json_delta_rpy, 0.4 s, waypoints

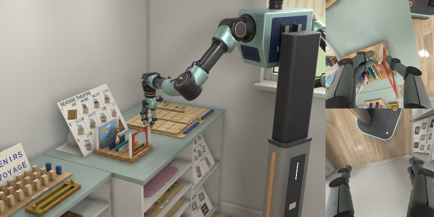R 94 -254 70, 0 0 -100, 94 34 0, 126, tips 0 -75 146, 12 74 147, -12 74 147. L 402 472 148, 7 1 -100, -100 -6 -7, 25, tips 0 21 146, 12 -21 146, -12 -20 146. Base. Camera -1258 1449 882, 80 -51 -32, -54 -84 0

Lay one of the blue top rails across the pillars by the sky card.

{"right": {"position": {"x": -0.1, "y": -0.1, "z": 0.0}, "thumb": {"thumb_x": 0.0, "thumb_y": 0.1, "thumb_z": 0.0}, "index": {"index_x": 0.0, "index_y": -0.1, "index_z": 0.0}, "middle": {"middle_x": 0.0, "middle_y": -0.1, "middle_z": 0.0}}, "left": {"position": {"x": 2.3, "y": -6.7, "z": 32.8}, "rotation": {"roll": -0.4, "pitch": 0.2, "yaw": 3.5}, "thumb": {"thumb_x": 0.0, "thumb_y": -0.1, "thumb_z": 0.1}, "index": {"index_x": 0.0, "index_y": -0.1, "index_z": -0.1}, "middle": {"middle_x": 0.0, "middle_y": -0.1, "middle_z": -0.1}}, "base": {"forward": 0.0, "left": -0.1, "turn_left": 0.0}}
